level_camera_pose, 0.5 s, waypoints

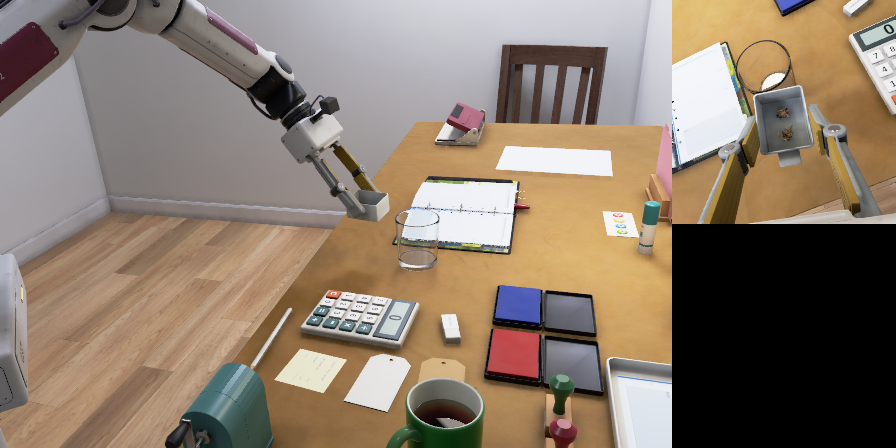R 24 397 999, 57 78 -25, -51 9 -86, 52. Camera 519, -3 41 91, 100 6 0
R506599500557578475449509414052

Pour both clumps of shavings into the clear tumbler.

R515586499567570475425560472048
